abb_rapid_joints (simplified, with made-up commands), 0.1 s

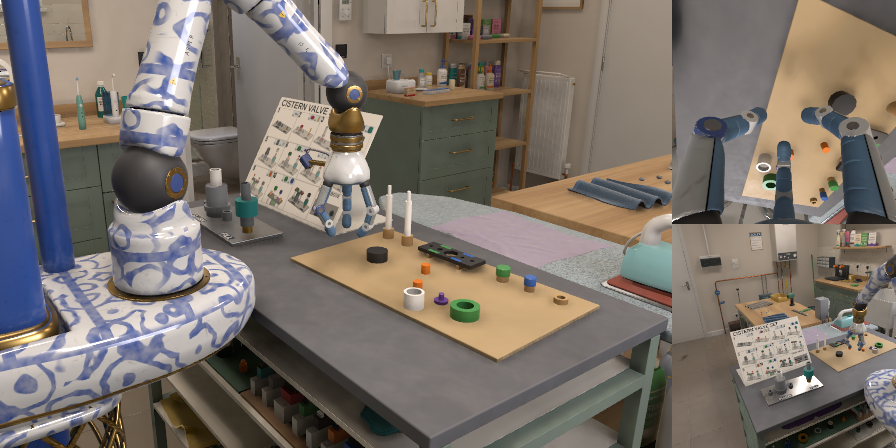R joints -27 15 -32 124 13 43 -7, 422 -8 111, 1 1 -100, 99 -12 1, 46, tips 0 -31 147, 27 16 146, -27 16 147. Torso joints 585. Base. Camera -250 -947 503, 54 78 -32, 82 -57 0
MoveAbsJ [-27.3,15.5,-32.4,123.7,12.8,43.4,-6.5], v10, fine, tool0;
g_MoveTo 46.1;
Set_thumb [0.0,-30.8,146.8];
Set_index [26.7,15.6,146.4];
Set_middle [-27.2,15.7,146.7];
Set_torso [584.9];
Set_base [0.0,0.0,0.0];

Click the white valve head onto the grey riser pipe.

MoveAbsJ [-15.7,19.0,-31.2,121.3,14.5,42.6,-25.9], v500, fine, tool0;
g_MoveTo 46.3;
Set_thumb [0.0,-30.2,146.8];
Set_index [26.6,15.5,146.5];
Set_middle [-27.3,15.7,146.3];
